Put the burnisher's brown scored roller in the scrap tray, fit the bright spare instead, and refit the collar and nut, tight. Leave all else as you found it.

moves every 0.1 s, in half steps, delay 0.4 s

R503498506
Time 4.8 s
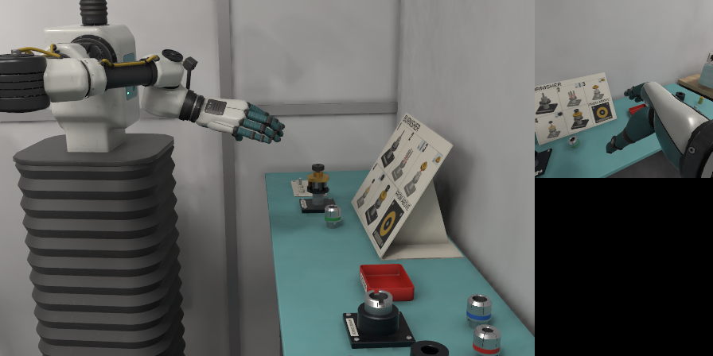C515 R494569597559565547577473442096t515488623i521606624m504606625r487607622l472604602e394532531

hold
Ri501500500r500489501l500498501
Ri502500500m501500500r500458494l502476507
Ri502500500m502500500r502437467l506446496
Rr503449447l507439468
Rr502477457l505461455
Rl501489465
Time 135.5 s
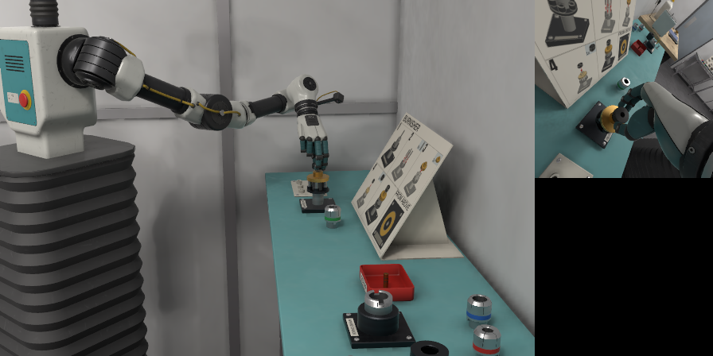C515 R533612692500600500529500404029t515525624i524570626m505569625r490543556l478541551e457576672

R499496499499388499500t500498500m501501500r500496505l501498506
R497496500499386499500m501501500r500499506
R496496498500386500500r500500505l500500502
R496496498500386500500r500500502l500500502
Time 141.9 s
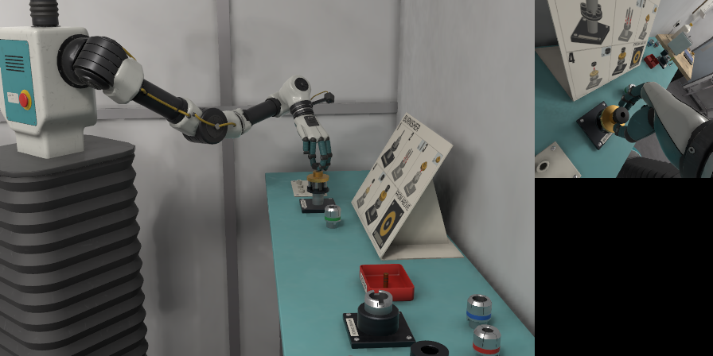C515 R533612692500600500557500418037t515521624i524573625m506573625r490542560l478541554e453585667

R497496500500386500500r500500502
R497496500501386499500l501500501
R497496500501386499500
R497496500501386501500
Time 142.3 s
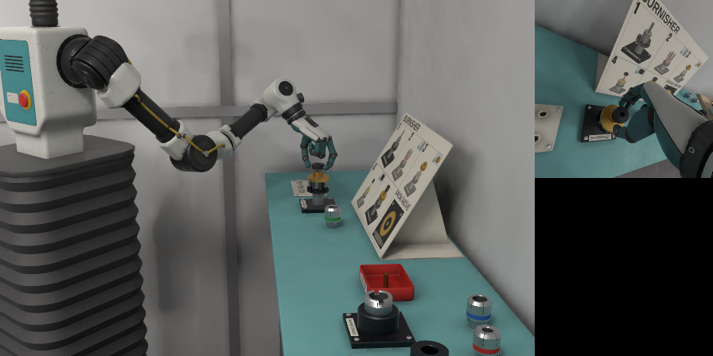C515 R533612692500600499598500479039t515520624i524574625m506574625r490540564l478541557e450597651

R497496500501386501500l500499501
R499496499501386501500
R499494499501388501500
R500494500501390501500
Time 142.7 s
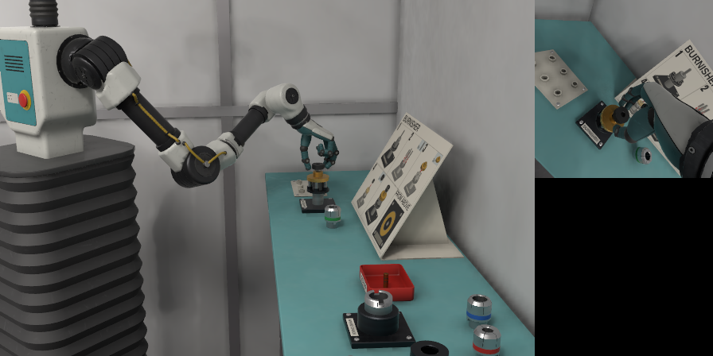C515 R533612692501600499585500553039t515520624i524574625m506574625r490540566l478541558e457597632

R500494500501394504500l501500501
R500494500500402503500
R499494501501408501500l501499501
R496494501501420501500
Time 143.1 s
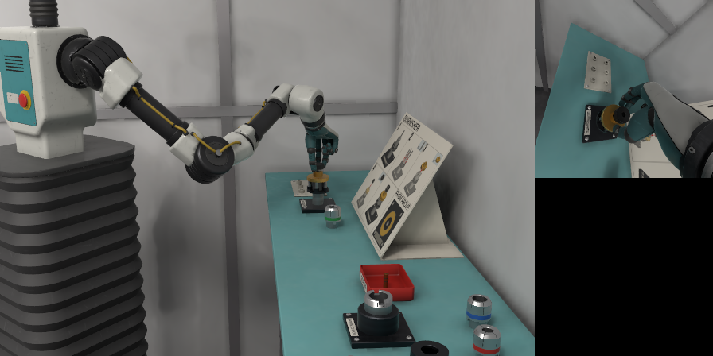C515 R533612691501600499525501597039t515520624i524574625m506574625r490540566l478540559e467587627

R496494501500432500500
R494494500500452500500
hold
R494496497500492500500
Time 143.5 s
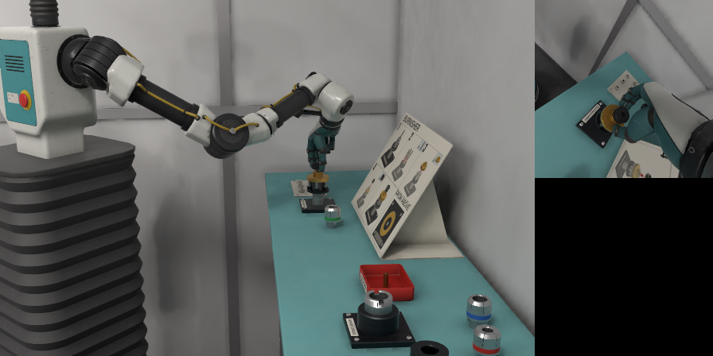C515 R534612692500600500461500592039t515520624i524574625m506574625r490540566l479539560e474573642

hold
hold
R494494500499502499500t500505500i500495500m500495500
R494496500499506499500
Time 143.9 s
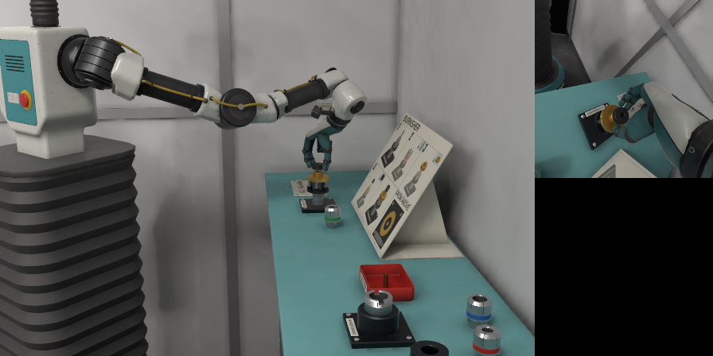C515 R533612692500600500438500578039t515520624i524574625m506574625r490540566l479539560e477564650

R494496500500510500500i500495500m500495500
R496496498500516500500t501500500i500499500m500499500
R497496497500534500500t501511498i499495499m500496499r500500498l500500499
R497496497501554499500t502525493i498488497m500489496r500500497l500500497
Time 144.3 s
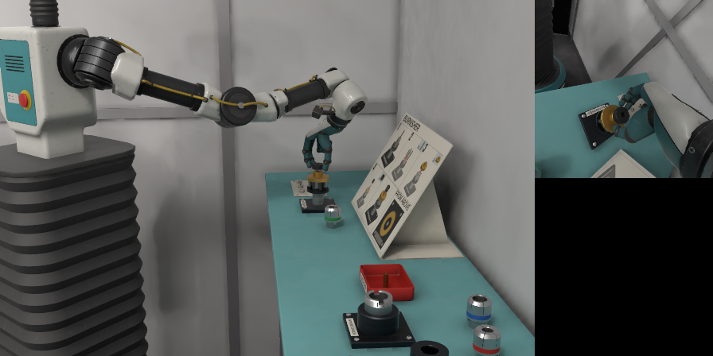C515 R533612692500600500438500578034t515522624i524571625m506571625r490540566l479539560e476565650

R494496497501570499500t503533487i498483494m499484493l501500497
R494496500500584500500t503528490i498485495m499485494r500500497
R494496500500598500500t504524492i498485496m499486495r500500497l501501497
R496496501500606500500t504520494i498488497m500488496
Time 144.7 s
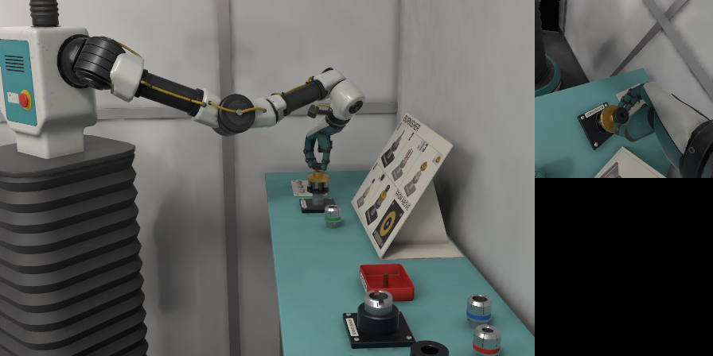C515 R534612692500600499451501587028t515526624i524568625m506569625r490540565l479539559e474573642

R496496501501610499500t504516496i499490498m500491498r500500497l500500498
R496496501501612499500t503511497i499493498m500493498r500500497l500500498
R496496501501614499500t503508499i499494499m500495499l500500498
R496498501500614500500t502505499i499496499m500496499r500501497l500501498
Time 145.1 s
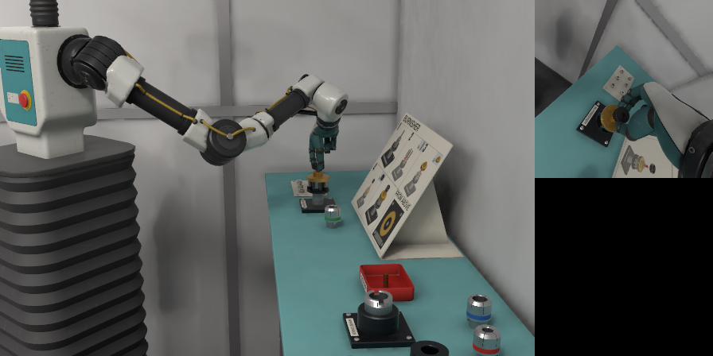C515 R533612691500600499508501600025t514528624i524568625m506568625r490540562l479539555e467586627

R496498501500614500500t502504499r500501499
R496498501500614500500t502503499i499497499m500497499r500502500l500501500
R496498501499614501500l500500501
R496498501499612501500t502507499i499496499m500496498r500501501
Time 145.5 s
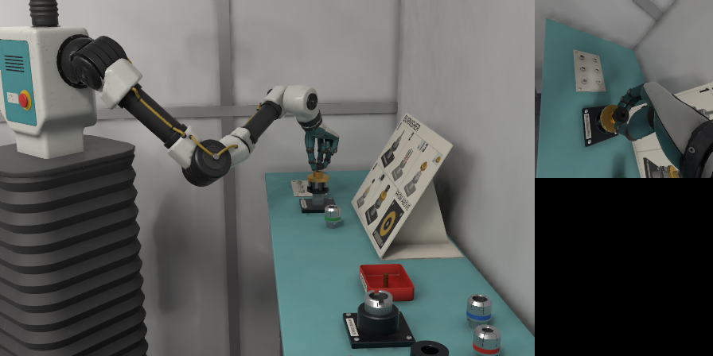C515 R533612692500600500574500568027t514526624i524568625m506568625r490540559l479540553e457596631

R496496501497614500500t502511498i499493499m500494498r499501500
R494496503497614500500t502517496i499491498m500492497r499501499l500501499
R494496503497614503500r500501498
R496496501499612501500t502514497m500493498
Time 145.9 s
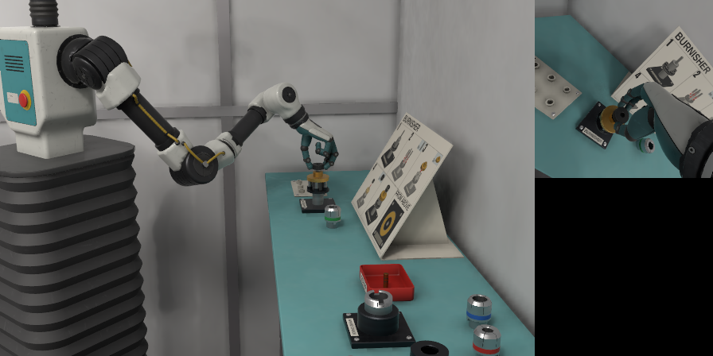C515 R533612692500600501600500499028t515525624i524568625m506568625r490542558l478540553e450598650

R496496501499608501500t503510498i498494499m500494499l500501499
R496496501499594501500t503508498i498495499m500495499r500500499
R496496501499580501500t503507499i499496499m500496499
R496496501499552501500t502505499i499496499m500497499l501499500
